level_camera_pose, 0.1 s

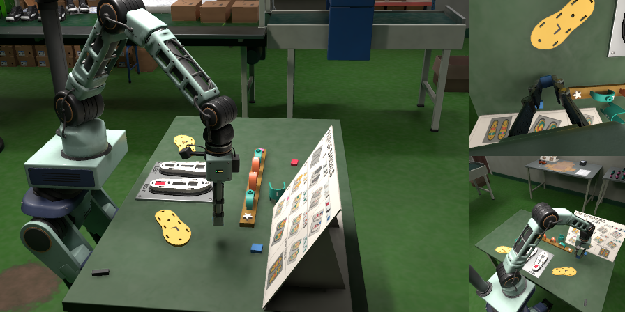R -60 712 1140, -5 100 3, -8 -4 100, 27. Base. Camera 1616, -1 43 90, 100 3 0
R485678535495600503492496600027 B500500500

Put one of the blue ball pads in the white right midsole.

R481678548494600506497494600016
